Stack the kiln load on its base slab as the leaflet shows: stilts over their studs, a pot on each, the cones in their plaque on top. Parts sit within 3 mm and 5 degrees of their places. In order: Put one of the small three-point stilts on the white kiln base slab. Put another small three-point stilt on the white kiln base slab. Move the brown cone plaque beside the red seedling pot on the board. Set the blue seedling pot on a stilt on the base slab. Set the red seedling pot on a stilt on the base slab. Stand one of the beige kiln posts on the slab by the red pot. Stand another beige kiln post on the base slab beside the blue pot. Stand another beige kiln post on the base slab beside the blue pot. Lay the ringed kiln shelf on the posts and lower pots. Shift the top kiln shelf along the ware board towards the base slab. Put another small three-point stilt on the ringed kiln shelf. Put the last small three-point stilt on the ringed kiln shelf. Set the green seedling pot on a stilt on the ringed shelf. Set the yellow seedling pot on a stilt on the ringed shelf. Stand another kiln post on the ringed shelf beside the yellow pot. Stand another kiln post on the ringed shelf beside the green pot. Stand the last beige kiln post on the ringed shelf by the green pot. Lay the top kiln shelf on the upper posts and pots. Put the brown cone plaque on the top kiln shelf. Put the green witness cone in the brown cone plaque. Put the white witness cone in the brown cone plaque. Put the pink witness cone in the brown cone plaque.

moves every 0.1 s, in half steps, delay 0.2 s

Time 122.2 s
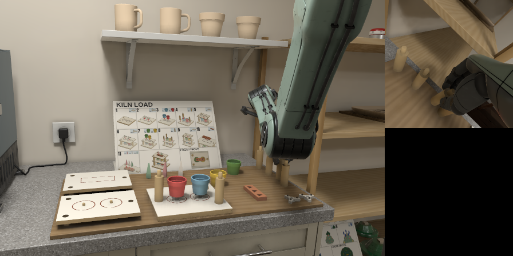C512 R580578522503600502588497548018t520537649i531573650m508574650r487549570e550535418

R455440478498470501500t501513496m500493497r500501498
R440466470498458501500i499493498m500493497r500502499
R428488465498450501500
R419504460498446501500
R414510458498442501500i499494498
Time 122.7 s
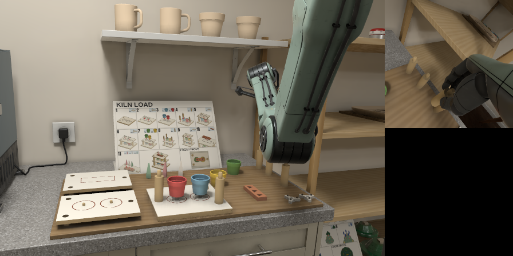C512 R569563517502600502572497569017t520537649i531573650m508574650r487552567e548539410

R411512458499440503500
R411512458499438503500
R411512458501438502500
R411512458501440502500
R411510458499440503500
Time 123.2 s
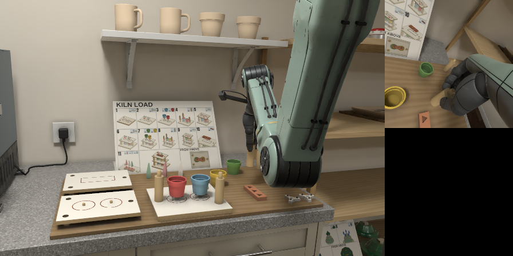C512 R545565506501600502523497597017t520537648i531573650m508574650r487552567e546545395

R411510458499440503500
R418512461501442502500
R424512465501448502500
R441520472499460503500
R458528479499470503500
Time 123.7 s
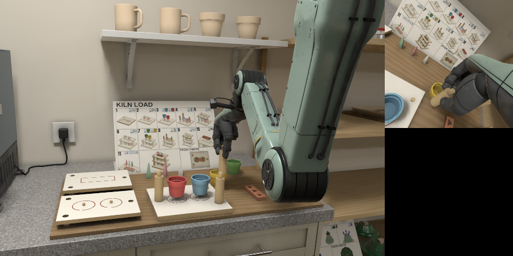C512 R521568494500600504468497595017t520537648i531573650m508574650r487552567e545547387

R477534489499484503500
R492534497
R499520498
hold
R500500500
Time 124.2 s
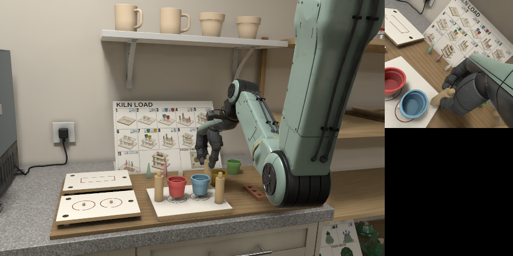C512 R513576490499600503451497587017t520537648i531573650m508574650r487552567e545548385

hold
R500502500
R500504500
R500508500
R500510500
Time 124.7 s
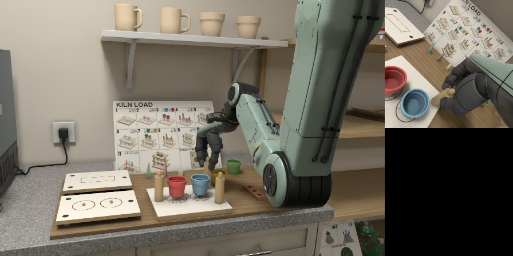C512 R513576491498600503451497587017t520537648i531573650m508574650r487552567e545548384

R499510498
R500510500
R500510500
hold
hold
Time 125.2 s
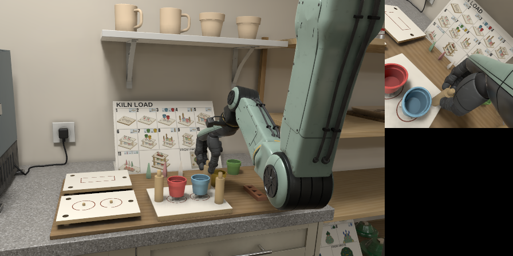C512 R513580491498600503451497587017t520537648i531573650m508574650r487552567e545548383

Rt501510498i499495499m500495498
R500502500t500503499i500498499m500498499
Rt500499500i500501500m500501500
hold
Ri500501500m500501500
Rt500499500i500501500m500501500
Rt500497500i500503500m500503500
Rt500493500i500509500m500508500r500498503
Ri500507500r500497507
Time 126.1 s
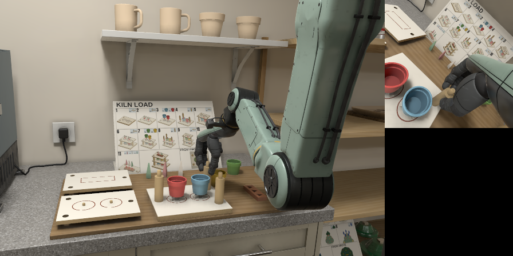C512 R513580490498600503451497587022t520535649i531575650m508576650r487552567e545548383

R500498500t500497500m500504500r500497508
Rr500498508
hold
Rr500500503
Rr500500502
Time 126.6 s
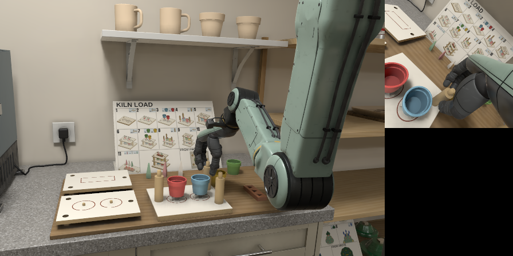C512 R513580490498600503451497587035t520529649i531583650m508583650r487548577e545548383

hold
hold
R499480498
R494458496
R479440490
R461436481500502500500
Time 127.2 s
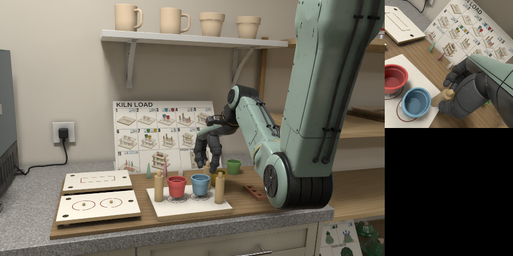C512 R512575490498600503451496587034t520529649i531583650m508583650r487548580e545548384

R440450470499504498500
R423472463497506499500
R414490458498506501500
R410500456498508501500
R408502455497508499500
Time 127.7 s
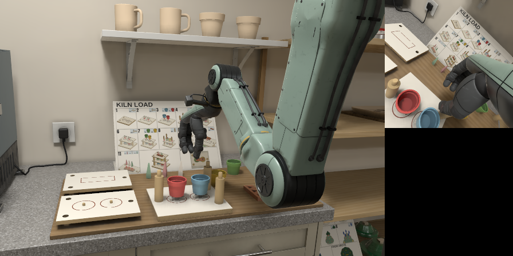C512 R495564482499600503455497589034t520529649i531583650m508583650r487548580e541548384

R407502453497506499500
R407502453498506501500
R408504455498506501500
R408504455498506501500
R408504455498508501500
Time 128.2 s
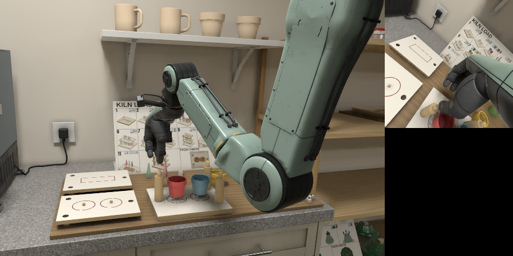C512 R469565469500600501462499592034t520529649i531583650m508583650r487548580e533547383

R408508455498508501500
R410516456498506501500
R418536458498506501500
R430556464
R449572474501502502500
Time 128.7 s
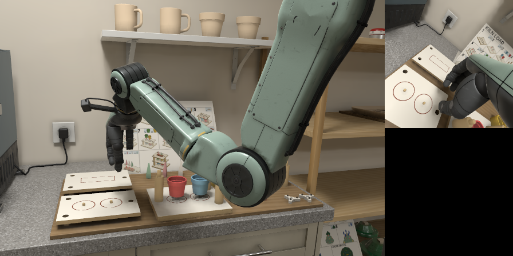C512 R444570456500600500469500595034t520529649i531583650m508583650r487548580e523545383

R470580484501502502500
R487568493
R496546497
R500522500
hold
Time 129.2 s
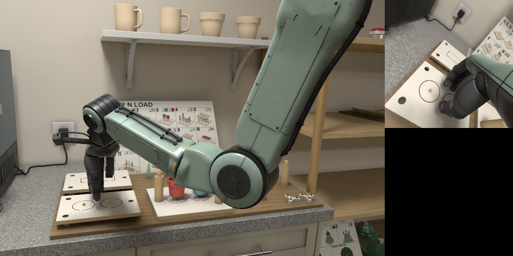C512 R436588452500600500470500595034t520529649i531583650m508583650r487548580e522545381

R501500502
hold
hold
Rt500492502i500512500m500505500r500500501
Rt499468501i500530498m500520500r499501514
Rt499445491i498557485m499545493r497528546
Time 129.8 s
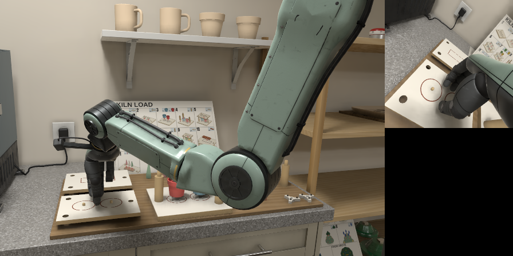C512 R436588453500600500470500595035t520529649i531583650m508583650r487548580e522545381

Rt498443481i497559477m498560482r495582550
Rt500460479i496540479m497551477r497602525
Rt499479483i498518487m498529483r500577497
Rt501492491r502529491
Rt501496496i500502499r501511494
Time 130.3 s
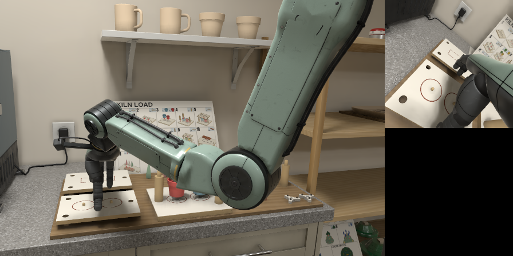C512 R436588453500600500470500595115t518462632i527652628m506650631r482636632e522545381

hold
R500502500t501502501i500498502m500498502r500501501
R500512500499502498500t500505504i500494505m500495505r500495505
R501524502t500506504i500494506m500495505
R501532502500502500500t500501501i500499500m500499500
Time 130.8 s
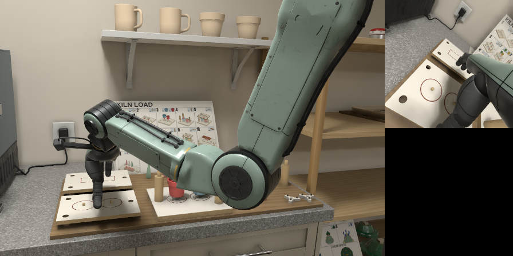C512 R436589453500600500470500596115t520457627i527655627m505654628r484654625e522545381

R500536500t500504503i500498502m500498501
R500528500t500501500m500498501
R500520500t500502501i500499501m500499501
Rt500506504i500496502m500498501
Rt500500501i500499501m500501500
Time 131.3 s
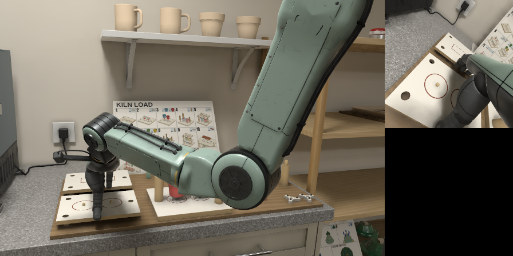C512 R436597453501600500472500596115t520463630i527649632m505650632r484650629e522545381

Rt500503502i500497502m500499501
Rt500497500i500501500m500500501r500499501
Rt500503504i500497503m500496504r500495504
Ri500497503m500496504r500495504
Rt500504502i500495504m500495504r500495504
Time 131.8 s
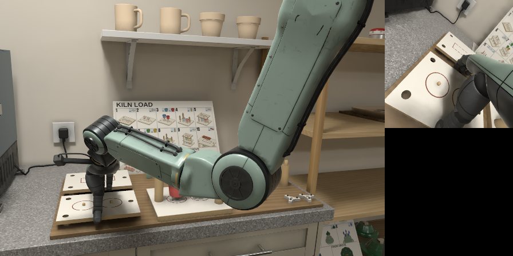C512 R436598453500600500472500596115t520465634i527647634m505648634r484648630e522545381

Rt500502501i500495504m500495504r500496504
Ri500496504m500495504r500496504
Ri500496504m500495504r500495504
Rt500501501i500500499m500495504r500494504
Ri500500499m500500499r500494504
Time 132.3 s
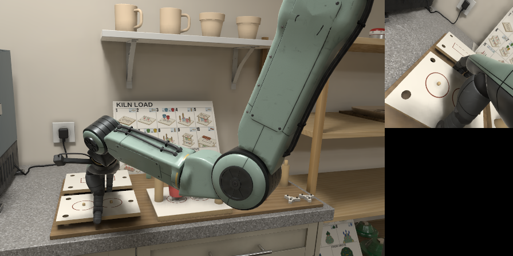C512 R436598453500600500472500596115t520469637i527641639m505641640r484641637e522545381

R501502497t500503502m500501499r500499500
Rt500505503
Rt500505503r500500499
Rt500505502i500498501m500498500r500498501
Rt500511503i500493503m500495501r500496501
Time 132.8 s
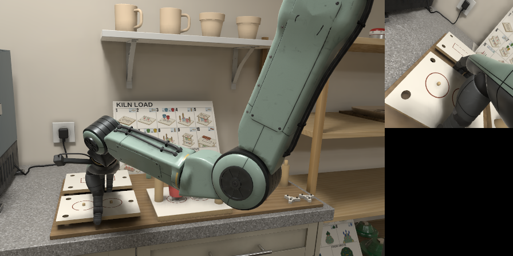C512 R436598453500600500471500596115t519473640i527642638m505642640r484641637e522545381

Rt501519506i500488505m500492502r500495502
Rt501522507i500487505m500492502r500494502
Rr500495502
Rt500521507i500489504
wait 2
R500482500500500500500
R500460500500498500500
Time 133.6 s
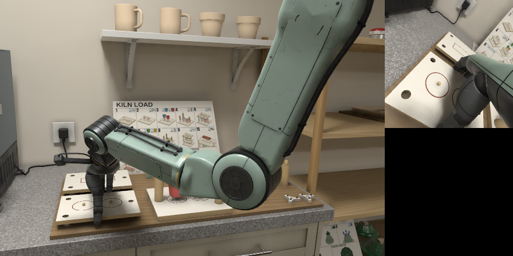C512 R436598453500600500471500596115t520475640i527640639m505640640r483640637e522545381

R500428500500490500500
R502406499500480500500
R504408498500462500500
R503422496500448500500
R504448496500440500500t498520506r501494502
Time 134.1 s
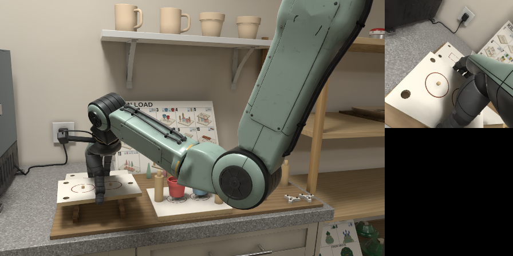C512 R436580452500600499455501589115t521475640i527640639m505640640r483639637e523545382

R505470497500438500500
R505482497500438500500
R504484496498436501500
R504486496498436501500
R504486496501438502500
